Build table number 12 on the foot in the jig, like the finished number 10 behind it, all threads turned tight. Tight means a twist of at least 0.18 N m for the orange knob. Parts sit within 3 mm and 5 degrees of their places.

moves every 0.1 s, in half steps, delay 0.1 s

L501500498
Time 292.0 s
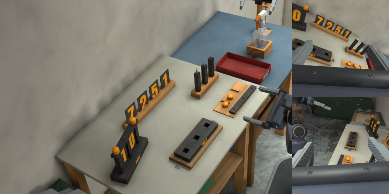C540 R583727635462518409408488536110e669694649 L557744513427518566556460573110e648693521

B501504501
R501498498 B502513503
L499500497 B505526507
B507539510
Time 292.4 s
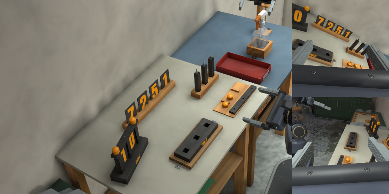C540 R581727633463518409407488536110e668694648 L556743510427518565555460573110e647693519

B509550513
R499500497 B510558515
B511563517
B512566518
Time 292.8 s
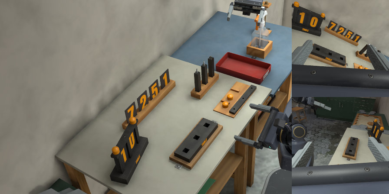C540 R565727613466518408406488532110e653694633 L544744489424518563553460575110e636693504

B512564517
B511560516
B509554514
B508545512
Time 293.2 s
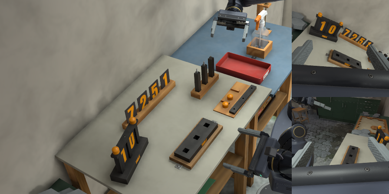C540 R546727587471518406405488527110e633694612 L531744463421518559549460578110e622693482

B506533509
B504520506
hold
hold
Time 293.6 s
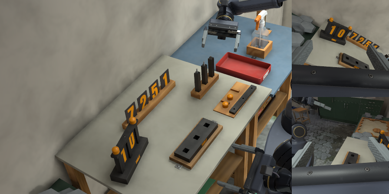C540 R538727575473519405404488525110e622694599 L526744450420518557547460579110e616693469

hold
hold
hold
hold
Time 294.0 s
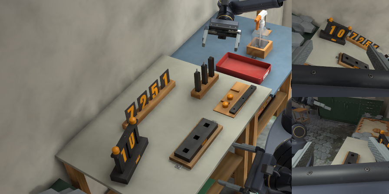C540 R538727576473518405404488525110e622694599 L526744451420518557547460579110e615693469

hold
hold
R500494500 L501494498
R501482498e500482500 L501482498e500482500
R503466499e500464500 L502466501e500464500
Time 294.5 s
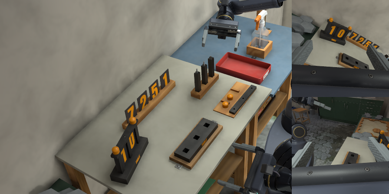C540 R538727576473518405404488525110e622694599 L526743451420518557547460579110e615693469

R503452499e500454500 L502452501e502454501
R500444500e503454499 L501444498e505458504
R500446500e501456498 L501448498e503458503
R503456499e500458500 L502456501e500458500
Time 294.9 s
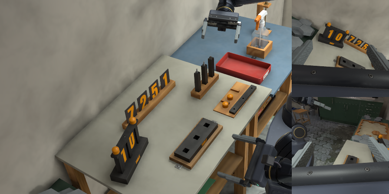C540 R538716576473518406404487525110e622686599 L526733450420518557547460579110e616685470

R501456498e500456500 L502456501e500456500
R501456498e500456500 L500456500e500456500
R500454500e500456500 L501456498e500456500
R502456501e500456500 L501456498e498456499
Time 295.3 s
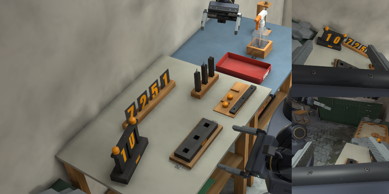C540 R538707576473518405404488525110e622677599 L526724451420518557547460579110e616676470

R503462499e499458502 L503462499e497456497
R501474498e497460503 L500472500e494456493
R501488498
hold
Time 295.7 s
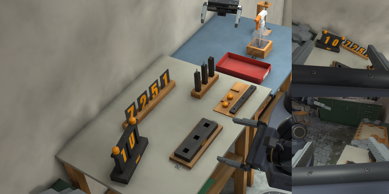C540 R538700576473518405404488525110e622668599 L526717451420518557547460579110e616667469

hold
hold
L503498499
R500498500
R499506504501500498500
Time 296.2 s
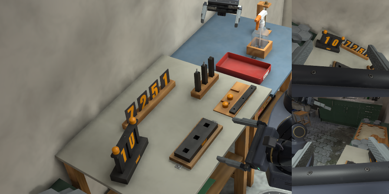C540 R538701575473518405404488525110e622668599 L526717451420518557547460579110e615666469

R494520510504502495500
R489542524511504489500
R486564537515504484500e480514529
R483582551518506481500e477522543
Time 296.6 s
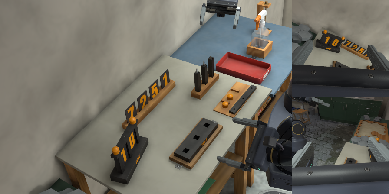C540 R537705578473523407404490526110e620668601 L526717451420518557547460579110e615666469

R483598566519508479500e478530552
R487608579521510478500e478536556
R495620592523512479500e486544565
R502622601524512481500e495552569
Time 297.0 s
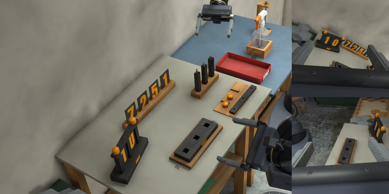C540 R533724591472539412405500530110e615674611 L526717451420518557547460579110e615666469

R509622611524514483500e507558571
R516616613525516486500e518562569
R523608614523518490500e529564565
R528598611522520493500e537564555
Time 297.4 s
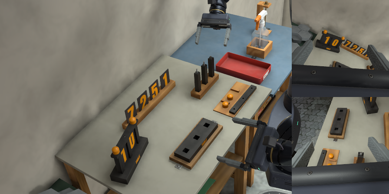C540 R534750613470556423409506540110e616686625 L526717451420518557547460579110e615666469

R531586604519520495500e540560545
R534574596517520496500e543554538
R531558581514516497500e541544528
R526542561513514499500e533534519
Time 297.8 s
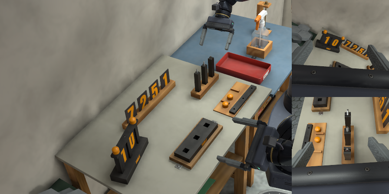C540 R540768636462567436415503553110e623699636 L526717451420518557547460579110e615666469

R518528541509510499500e524524511
R510512519e513512505
hold
R500498496502500501500
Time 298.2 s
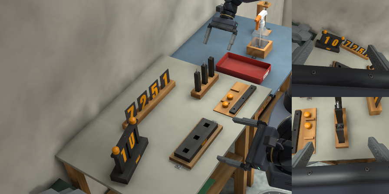C540 R543775646458570443419500559110e628704639 L526717451420518557547460579110e615666469

R500498496
hold
R496504494500500500460
R489518483500500500460
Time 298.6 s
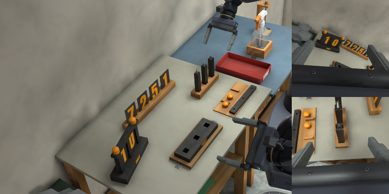C540 R543775645458571443419500559110e629704639 L526717451420518557547460579110e615666469

R481530471500500500460
R476538463
R475540460
R478540464500502500460
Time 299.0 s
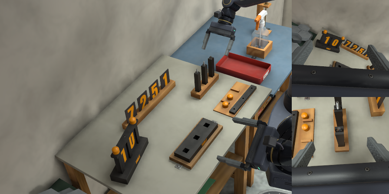C540 R540780641458571443419500559099e627706640 L526717451420518557547460579110e615666469

R477538465500502500466
R478534468
R480530473
R485526477
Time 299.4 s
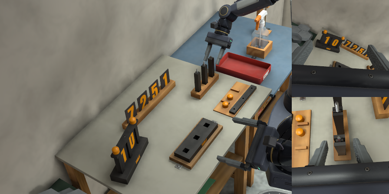C540 R535789633458571443420500560051e623709642 L526717451420518557547460579110e615666469

R489520483
R494510489
hold
hold
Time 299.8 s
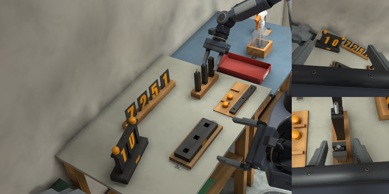C540 R532793630458571443420500560051e621711643 L526717451420518557547460579110e615666469

R503498499500500500460
R503498499500500500460
R501498498500500500460
hold
R501498498502500501464
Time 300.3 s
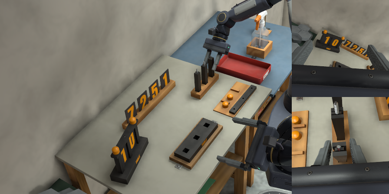C540 R532793630458571443420500560029e621711642 L526717451420518557547460579110e615666469

hold
hold
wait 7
R501496498
hold
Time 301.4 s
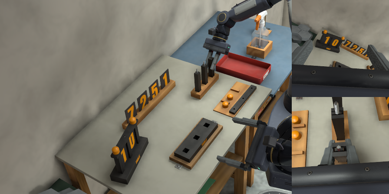C540 R532793630458571444420499560020e621711642 L526717451420518557547460579110e615666469

hold
hold
R501474498e508492497 L494508504499508504500
R501448496500502500500 L487518512498516506500
R509434488500510500500 L482526514499522508500
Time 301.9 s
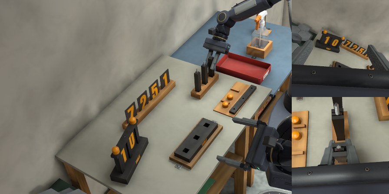C540 R532791630458571443420499560020e622710642 L526717451421518558549461578110e615666468

R516438480497520501500 L479528516498524510500
R523454474497528501500 L481528516498524510500
R522474470497534503500 L482528519496524509500
R514484463499536504500 L480528518496524509500
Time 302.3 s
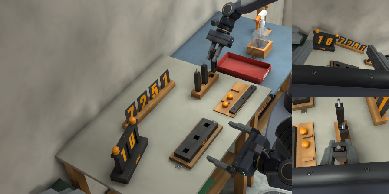C540 R535780627451570449428500569020e628699636 L522723455431514571563466569110e603664456

R505488453499538502500 L480528518498524510500
R492490443499536502500 L481528516499524508500
R479492436499536502500 L481528516497522507500
R472492434499536502500 L480528518496524509500
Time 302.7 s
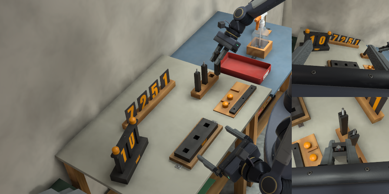C540 R536777618437569463449499586020e634690628 L517729459443511581576471558110e587664448

R471492431499538502500 L482528519498524510500
R470494428499538502500 L483528517498524510500
R470492428499538502500 L483528517498524510500
R471492431499538502500 L481528516496524509500
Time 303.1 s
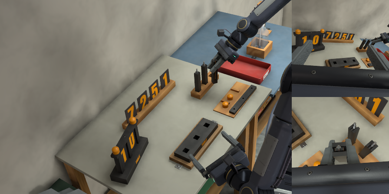C540 R530776603429568480473500596020e630684623 L513735463457510590587478544110e570666444

R472492434499538502500e425480478 L481528516496524509500
R471492431501538503500 L483528517498524510500
R471492431501538503500 L483530517498524510500
R472494429501538503500 L483530517496524509500
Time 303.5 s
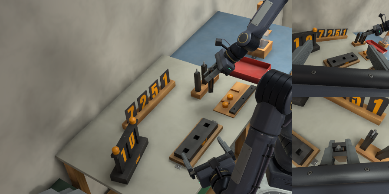C540 R524774589426567500500500600020e615680619 L509741466472509596595485529110e556671442

R472494429500536500500 L485528516496524509500
R469494419500536500500 L485528516498524510500
R467498412500536500500 L483528515499522508500
R466504405499536497500 L483528517496524509500
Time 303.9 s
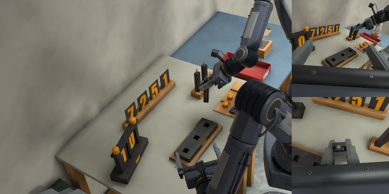C540 R518774574428567519526500597020e591684614 L505747469489510599599492512110e544677442

R463506407499532497500 L483528515496524509500
R464508405499528497500 L486524514497520507500
R464512403497526497500 L489520511500516506500e474522496
R467516412497522497500 L495510507499510504500
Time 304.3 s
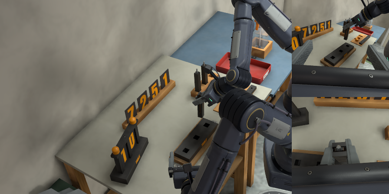C540 R511775554436568535548500588020e565691596 L501753472504511599600498496110e535683443

R473520425497518497500e441544424
R483528455499512497500 L503498503499500502500
R494534483
R500528500 L504496501
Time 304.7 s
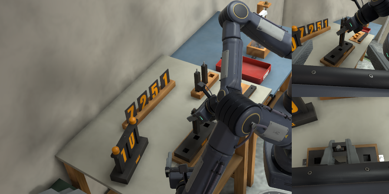C540 R505780539443571542559500580020e553700580 L500755473509512599600500491110e534685442

R502518501
hold
hold
hold
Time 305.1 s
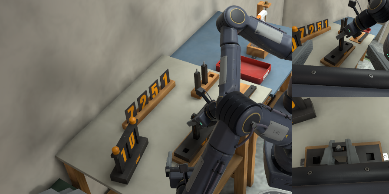C540 R505785538443571542559500580020e551702579 L500755473508512599600500492110e534684442

hold
hold
R505498504 L504498501
L506496502
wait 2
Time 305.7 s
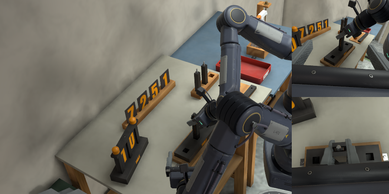C540 R505785539443571542559500580020e551702579 L500754473508512599600500492110e534684442

hold
R502500501
R503504503
R503508503
R504510501
R502510501
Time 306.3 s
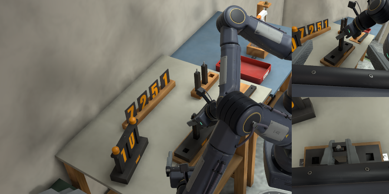C540 R505785539443571542559500580020e551702579 L500754473508512599600500492110e534684442

R504512501
R504510501
R504510501
R502510501
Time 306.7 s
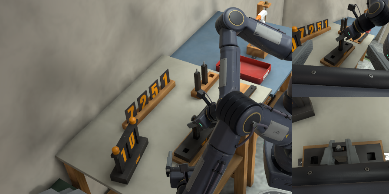C540 R505788539443571542559500580020e550704579 L500754473508512599600500492110e534684442

R502512501
R504510501
R504510501
hold
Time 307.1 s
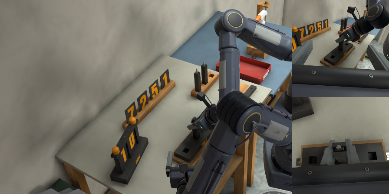C540 R505790539443571542559500580020e549705578 L500754473508512599600500492110e534684442

hold
hold
R502500501500500500523
hold
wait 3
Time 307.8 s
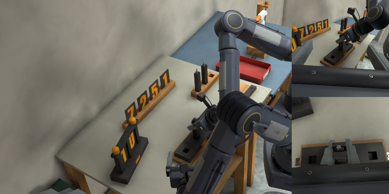C540 R505791539443570542559500580020e549706578 L500754473508512599600500492110e534684442

hold
hold
R504498501
R510490495
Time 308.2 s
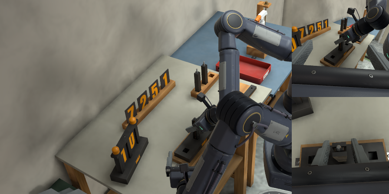C540 R505791539443571542559500580043e549706578 L500754473508512599600500492110e534684442

R523472485
R538454474
R549442467
R546452475500490500500e518472498
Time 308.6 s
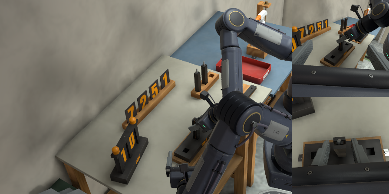C540 R509786536443571542559500581043e550702577 L500754473508512599600500492110e534684442

R534476490500478500500
R522504509500468500500
R516516521499464502500
R516520532500462500500
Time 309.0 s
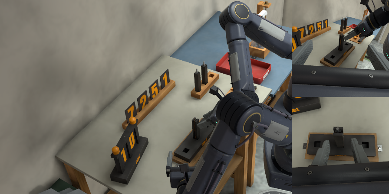C540 R516781533438570534548500588043e554698579 L500754473508512599600500492110e534684442

R519516546500462500500
R523514562501462498500
R531512581501462498500
R534508590501464498500
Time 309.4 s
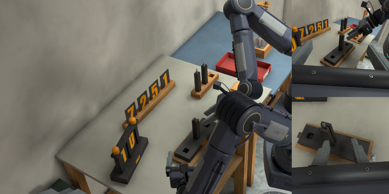C540 R519785542431570516523500597043e561695595 L500754473508512599600500492110e534684442

R536506595499464497500e616480611
R536506595499466497500e632480598
R537506598500466500500
R538506596500466500500
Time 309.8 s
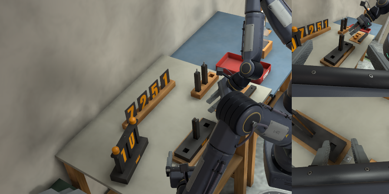C540 R525786562430572498497500600043e583691617 L500754473508512599600500492110e534684442

R538506596501464498500
R538506596499464497500
R539506599499464497500
R540508597501466498500
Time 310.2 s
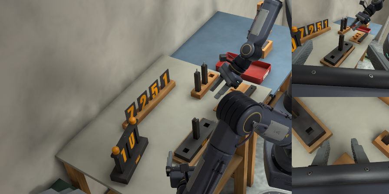C540 R532788581433572481472499596043e612687626 L500754473508512599600500492110e534684442

R541508599501464498500
R539506599499464497500
R537504598499464497500
R525498595501464498500
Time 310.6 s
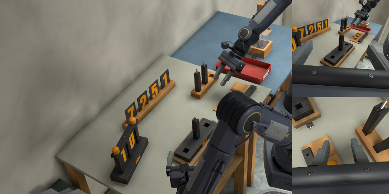C540 R540789602441573465449499586043e630692631 L501754473508512599600500492110e534684442

R509490589498464499500
R483478579497466501500
R458466565497470503500e462544532
R447460548497476503500
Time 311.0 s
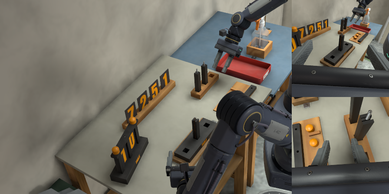C540 R541788621452573451429500570043e631698635 L501754473508512599600500492110e534684442

R452466529497484503500
R470478512497490501500
R486488503
R498496499
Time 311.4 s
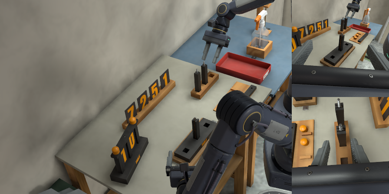C540 R532781628458571443420500560043e623704639 L500754473508512599600500492110e534684442

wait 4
R501498498
hold
hold
R501500498
hold
R500502496
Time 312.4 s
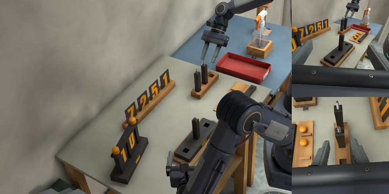C540 R531781628458571443420500560043e622704639 L501754473508512599600500492110e534684442

R491516484499500502500
R481532471
R477542465
R475542465
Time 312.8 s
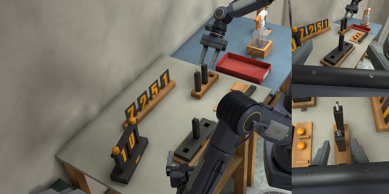C540 R528785624458570443420500560043e621706640 L501754473508512599600500492110e534684442

R478538468
R482530474
R491518484
hold
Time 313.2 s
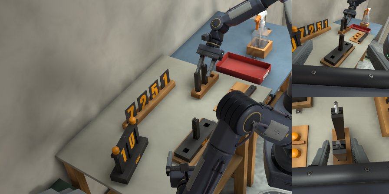C540 R524793618458570443420500560043e615711642 L500754473508512599600500492110e534684442

hold
R502498501500500500460
R502498501500500500460
R502498501500500500460
hold
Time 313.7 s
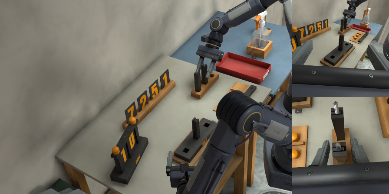C540 R523793618458571443420500560039e615711642 L500754473508512599600500492110e534684442

R503498499502500501469
hold
hold
hold
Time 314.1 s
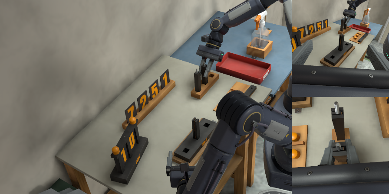C540 R524793618458571443420500560020e615711642 L500754473508512599600500492110e534684442

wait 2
R501474498
R503448497497500501500e514478491
R513436483494508504500e535470488
R525442469490516509500e555466485
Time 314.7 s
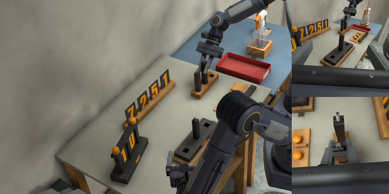C540 R524787618457570443420500560020e616708641 L500754473508512599600500492110e534684442

R530458443487524512500
R525478424487528512500
R511490406492530505500
R496494398498528499500
